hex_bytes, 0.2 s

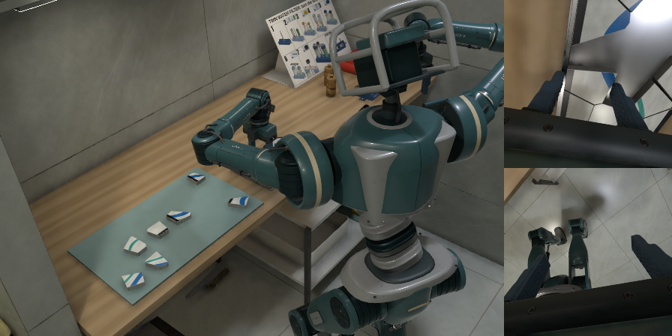R 415 768 1378, 0 100 0, 93 0 37, 110. L -29 1008 1453, 0 100 0, 74 0 -67, 63. Base. Camera 1033, -3 59 81, 100 6 0

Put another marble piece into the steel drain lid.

8008008008008008000008007FF7C08008008006E0800800800
